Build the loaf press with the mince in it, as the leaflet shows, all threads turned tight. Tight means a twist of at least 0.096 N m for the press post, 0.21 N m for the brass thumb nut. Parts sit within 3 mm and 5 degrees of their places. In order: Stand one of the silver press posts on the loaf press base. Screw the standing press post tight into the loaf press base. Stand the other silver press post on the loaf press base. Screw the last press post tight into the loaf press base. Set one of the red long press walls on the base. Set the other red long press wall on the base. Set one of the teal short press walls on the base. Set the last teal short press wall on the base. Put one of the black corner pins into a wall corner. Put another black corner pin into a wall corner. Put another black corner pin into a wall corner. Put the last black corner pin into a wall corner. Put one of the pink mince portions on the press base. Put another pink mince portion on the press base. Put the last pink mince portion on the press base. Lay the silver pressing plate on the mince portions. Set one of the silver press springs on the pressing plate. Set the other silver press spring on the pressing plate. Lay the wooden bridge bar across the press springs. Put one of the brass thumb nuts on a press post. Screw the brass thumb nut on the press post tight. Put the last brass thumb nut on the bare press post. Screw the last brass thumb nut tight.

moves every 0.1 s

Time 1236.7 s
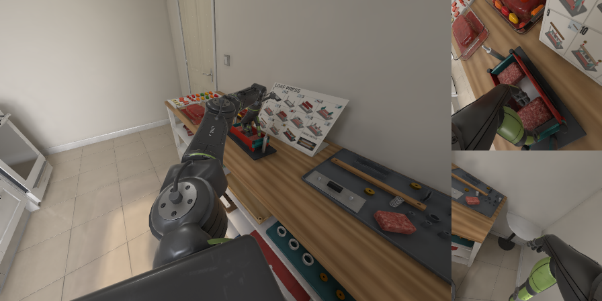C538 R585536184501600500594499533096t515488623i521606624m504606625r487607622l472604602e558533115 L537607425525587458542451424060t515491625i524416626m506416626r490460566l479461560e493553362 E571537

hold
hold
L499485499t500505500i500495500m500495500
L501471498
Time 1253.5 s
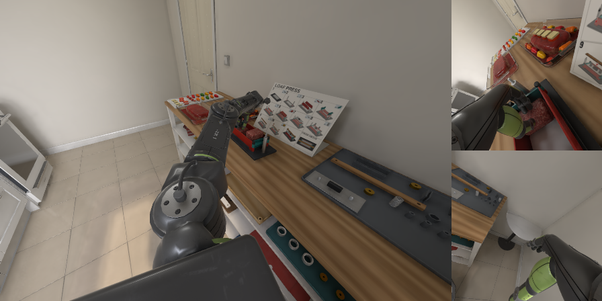C538 R585536184501600500594499533096t515488623i521606624m504606625r487607622l472604602e558533115 L522610451500600500548500413016t515468624i524437625m507438625r490460566l479461560e495556362 E571537

hold
L502501499
L502501499
L502500499
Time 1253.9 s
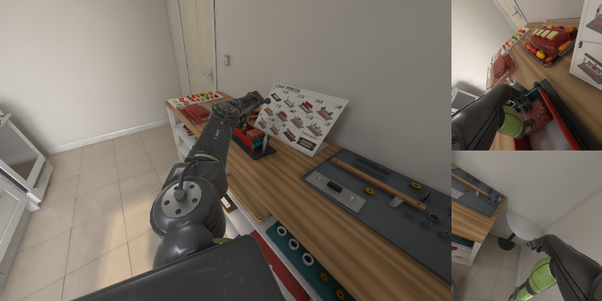C538 R585536184501600500594499533096t515488623i521606624m504606625r487607622l472604602e559533115 L523610451500600500548500413015t514468624i524437625m507438625r490460566l479461560e496556362 E571537

L502500500
L503501500t501503500
hold
L502500499
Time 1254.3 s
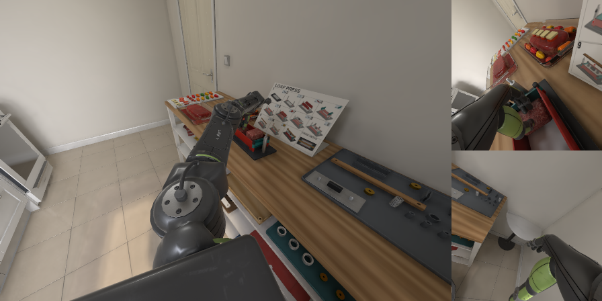C538 R585536184501600500594499533096t515488623i521606624m504606625r487607622l472604602e559533115 L524610451500600500548500412016t514469624i524437625m507438625r490460566l479461560e497557362 E571537

Lt502503501
L501501499t503503501
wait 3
L502501500
Lt502502501
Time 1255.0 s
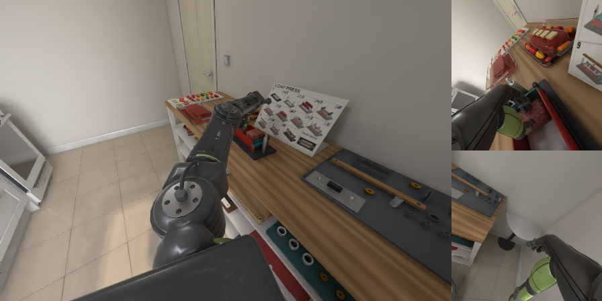C538 R585536184501600500594499533096t515488623i521606624m504606625r487607622l472604602e559533115 L524610451500600500548500413016t515469624i524437625m507438625r490460566l479461560e498557362 E571537

L503500501
hold
hold
L501501500
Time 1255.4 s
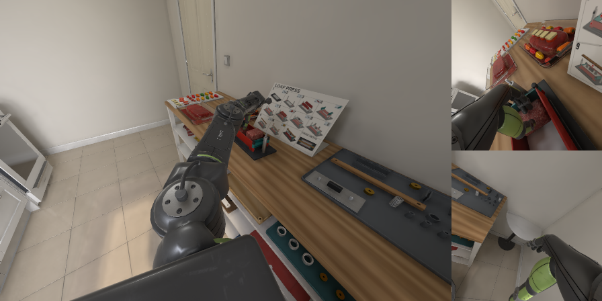C538 R585536184501600500594499533096t515488623i521606624m504606625r487607622l472604602e559533115 L524610451500600500548500413017t515470625i524437625m507438625r490460566l479461560e499557362 E571537

Lt502501501
hold
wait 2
L502501500t501500500
hold
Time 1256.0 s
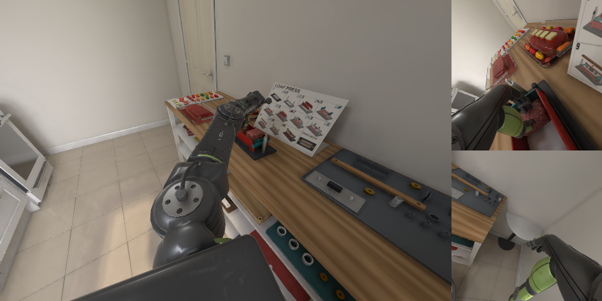C538 R585536184501600500594499533096t515488623i521606624m504606625r487607622l472604602e559533115 L524610451500600500548500413017t515469625i524437625m507438625r490460566l479461560e500557362 E571537

L502501500
L502501501
L502500501
L501499500t502500499
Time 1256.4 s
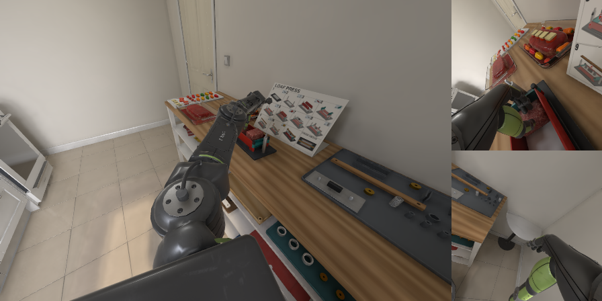C538 R585536184501600500594499533096t515488623i521606624m504606625r487607622l472604602e559533115 L525610451500600500548500412016t515469625i524437625m507438625r490460566l479461560e501557361 E571537

L500496500
L500491500
L500486499t499500500
L500485498
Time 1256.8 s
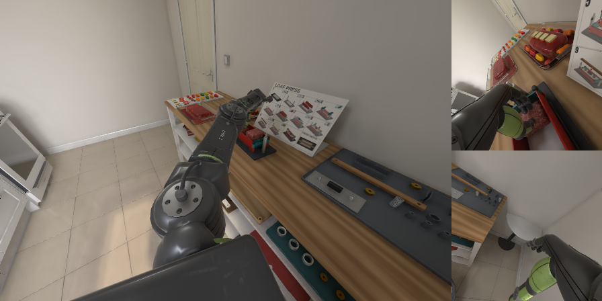C538 R585536184501600500594499533096t515488623i521606624m504606625r487607622l472604602e558533114 L525608451500600500548500412016t517469624i524437625m507438625r490460566l479461560e501556361 E571537

L499489498
hold
hold
hold
L500494499t500513500i500488500m500487500
